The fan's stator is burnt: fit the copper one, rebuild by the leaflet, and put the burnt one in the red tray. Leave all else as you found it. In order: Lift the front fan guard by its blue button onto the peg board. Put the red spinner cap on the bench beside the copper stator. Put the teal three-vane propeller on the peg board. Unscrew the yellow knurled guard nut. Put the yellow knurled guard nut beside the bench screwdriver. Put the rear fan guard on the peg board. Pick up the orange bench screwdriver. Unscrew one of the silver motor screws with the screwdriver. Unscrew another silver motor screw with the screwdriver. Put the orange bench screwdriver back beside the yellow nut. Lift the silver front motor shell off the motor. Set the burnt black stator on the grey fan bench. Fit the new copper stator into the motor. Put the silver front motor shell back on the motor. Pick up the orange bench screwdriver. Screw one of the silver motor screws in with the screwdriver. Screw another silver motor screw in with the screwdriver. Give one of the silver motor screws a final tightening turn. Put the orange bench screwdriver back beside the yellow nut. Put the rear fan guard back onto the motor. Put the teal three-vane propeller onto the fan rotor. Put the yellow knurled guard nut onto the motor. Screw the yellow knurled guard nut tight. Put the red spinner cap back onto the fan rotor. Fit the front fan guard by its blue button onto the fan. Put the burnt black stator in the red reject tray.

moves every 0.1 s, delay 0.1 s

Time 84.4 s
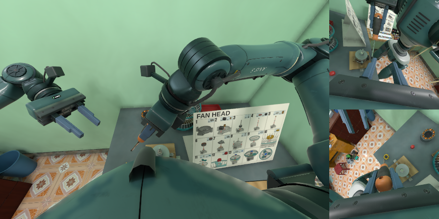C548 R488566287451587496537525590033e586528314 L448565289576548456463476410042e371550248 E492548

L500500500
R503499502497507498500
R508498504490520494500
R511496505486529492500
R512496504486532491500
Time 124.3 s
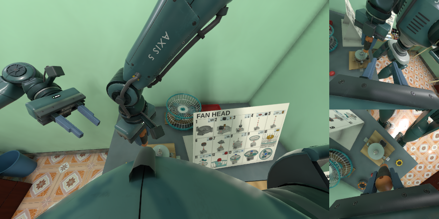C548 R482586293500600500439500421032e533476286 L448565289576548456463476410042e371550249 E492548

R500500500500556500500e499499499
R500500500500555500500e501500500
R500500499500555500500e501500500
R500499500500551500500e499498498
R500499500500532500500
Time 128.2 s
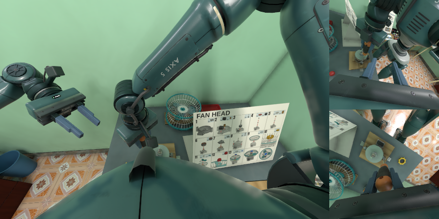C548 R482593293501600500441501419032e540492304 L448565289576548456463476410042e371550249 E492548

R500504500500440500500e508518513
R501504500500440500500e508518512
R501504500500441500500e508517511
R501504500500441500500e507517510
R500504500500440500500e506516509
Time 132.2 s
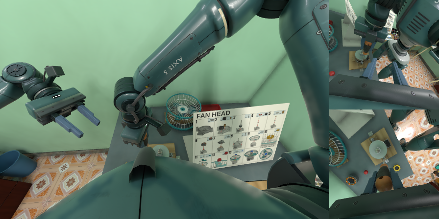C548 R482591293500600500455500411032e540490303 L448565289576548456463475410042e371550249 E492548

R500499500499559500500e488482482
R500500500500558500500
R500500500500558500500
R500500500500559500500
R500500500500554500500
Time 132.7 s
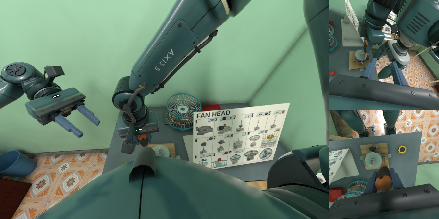C548 R482591293500600499400500502032e533481292 L448565289576548456463476410042e371550249 E492548

R500502500500533500500
R500505500500508500500e499503504
R501504500500477500500e510512519
R500502500500453500500
R500501500500443500500
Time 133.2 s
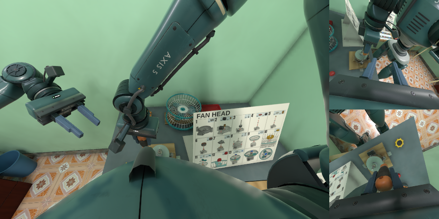C548 R482593293500600500400500496032e534484295 L448565289576548456463476410042e371550249 E492548

R500501500499441500500
R500501500499440500500
R500501500499441500500
R501501500500441500500
R501501500500441500500e510516513
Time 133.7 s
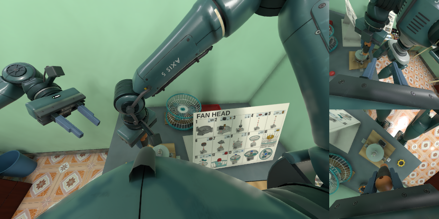C548 R482593293501600500460500408032e541494306 L448565289576548456463476410042e371550249 E492548

R500501500500441500500
R500501500500442500500
R500501500500442499500
R500501500500441499500e506514508
R500501500500441500500
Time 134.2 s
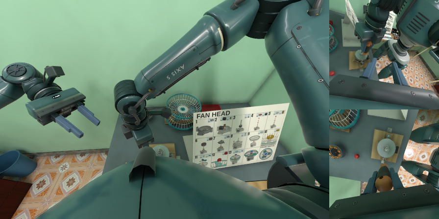C548 R482592293500600501566500425032e545502311 L448565289576548456463476410042e371550249 E492548

R500501500500441500500
R500501501500441499500e506512507
R500501501500441499500
R500501500500441500500
R501501500500441500500e504510504
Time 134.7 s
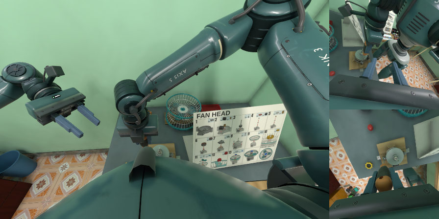C548 R482592293500600501599500516032e548508314 L448565289576548456463476410042e371550249 E492548

R500501500500442500500
R500501500500441499500
R500501500500440499500e502509503
R500501500500446500500
R500501500500467500500
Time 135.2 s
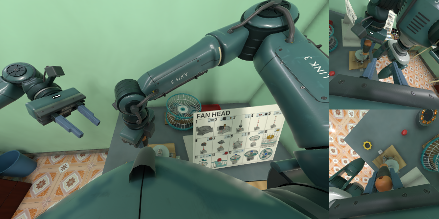C548 R482592293499600500520500598032e550514316 L448565289576548456463475410042e371550249 E492548

R500501500500488500500
hold
hold
R500498500
R500496500
R500496500
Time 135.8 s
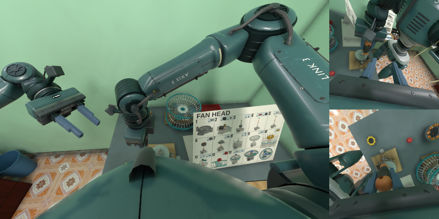C548 R482592293499600500510500600032e550514316 L448565289576548456463476410042e371550249 E492548

R500498500500504500500
R500499500500525500500
R500500500500547500500e498489497
R500500499500557500500
R500499499500559500500
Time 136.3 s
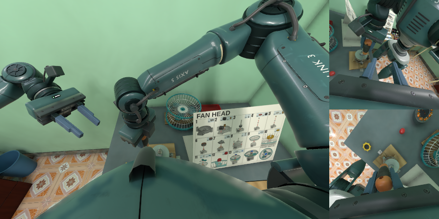C548 R482591293500600500554500584032e550512316 L448565289576548456463476410042e371550249 E492548

R500500500500559500500e496488495
R500500500500558501500
R499499500500559501500
R500500500499559500500e495487494
R500500500499558500500
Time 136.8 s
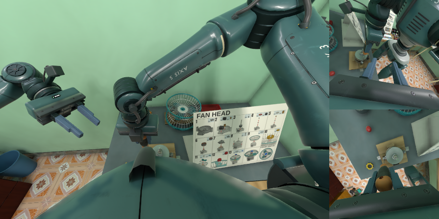C548 R482591293500600500597500477032e547505313 L448565289576548456463475410042e371550249 E492548

R500500500500559500500
R500500500500559500500
R500499501500559501500e494484491
R500499501500558500500
R500500500500559500500
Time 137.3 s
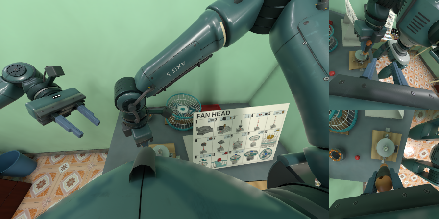C548 R482592293500600500520500402032e544497308 L448565289576548456463476410042e371550249 E492548

R500500500500558500500e491483486
R501499500500558500500
R500499499500559500500
R500500499500559500500
R500500500500558500500
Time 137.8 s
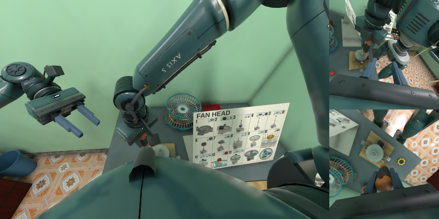C548 R482591293500600500420500439032e539487300 L448565289576548456463475410042e371550249 E492548

R500500500500558500500e485482479
R500499500500559500500
R500500500500555500500
R500503500500533500500
R500505500500507500500e499504504
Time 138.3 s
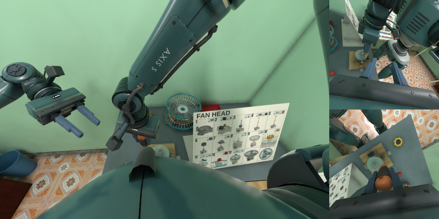C548 R482592293500600500405500530032e531480290 L448565289576548456463476410042e371550249 E492548

R500504500500477500500e510512518
R501502500500452500500
R500502500500442500500
R500502501499441500500
R500502501499439500500
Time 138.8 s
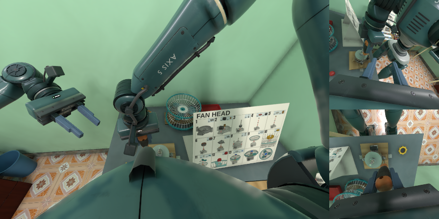C548 R482593293500600500407500464032e536486298 L448565289576548456463476410042e371550249 E492548

R501502500500440500500
R500502500500441500500
R500502500500440500500
R500502500499439500500e508517512
R501502500499441500500
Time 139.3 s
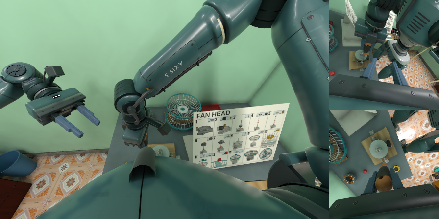C548 R482592293500600500504500400032e543497308 L448565289576548456463476410042e371550249 E492548

R501502500500440500500
R500502500500440499500
R500502500500440499500
R501502500500440500500e505513506
R501502501500440500500
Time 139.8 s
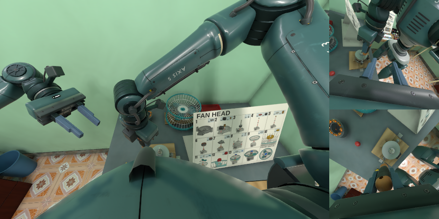C548 R482592293500600501592500461032e547505313 L448565289576548456463476410042e371550249 E492548

R500502501500441499500
R500502501500441499500
R501502500500440499500e504511505
R501502500500440500500
R500502500500440500500
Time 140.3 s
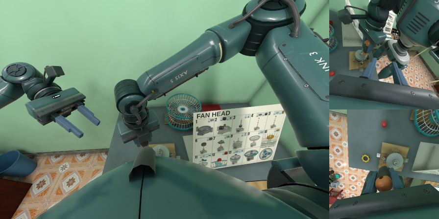C548 R482592293500600501582500557032e549511315 L448565289576548456463476410042e371550249 E492548

R500502501500440499500e502509503
R500502501500444499500
R501502500500465500500
R501502500500487500500
hold
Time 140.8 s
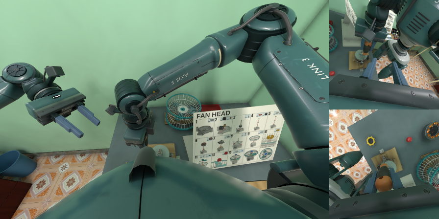C548 R482592293499600500510500599032e550515317 L448565289576548456463476410042e371550249 E492548

hold
R500499500
R500496500
R500496500
R500498501500504500500
R500499501500525501500
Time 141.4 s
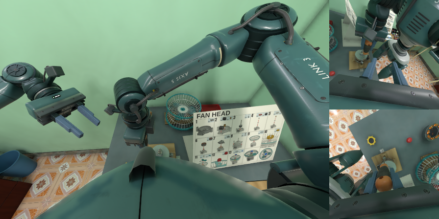C548 R482591293500600500509500600032e550514316 L448565289576548456463476410042e371550249 E492548

R500499500500547501500e499490497
R500500500500557500500
R500500500500558500500
R500500500500559500500e497489496
R500500500499559501500
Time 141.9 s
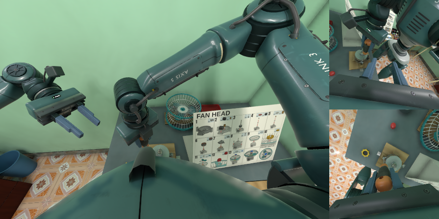C548 R482591293500600501579500561032e549511315 L448565289576548456463476410042e371550249 E492548

R500499500500559501500e496487494
R500499500500558500500
R500500500499558500500e494486493
R500500500500559500500
R500499500500559501500
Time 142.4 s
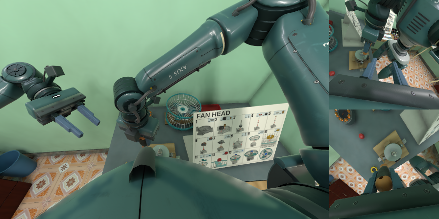C548 R482591293500600500584500446032e546502311 L448565289576548456463476410042e371550249 E492548

R500500500500559501500
R500500500500559500500e493484490
R500500500500559500500
R500499500500558500500
R500499500500559500500e491483487
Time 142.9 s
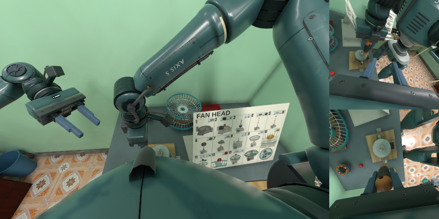C548 R482591293500600500498500400032e543495307 L448565289576548456463475410042e371550249 E492548

R500500500500558501500
R500500500500558501500e489482483
R500500500499559500500
R500499500500559500500
R500499500500558500500
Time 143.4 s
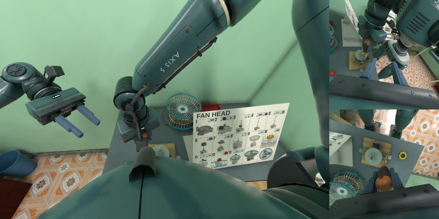C548 R482591293500600499409500459032e538486299 L448565289576548456463476410042e371550249 E492548

R500500499500554500500
R500503500500534500500
R500505500500508500500
R500504500500477500500
R500502500500453500500
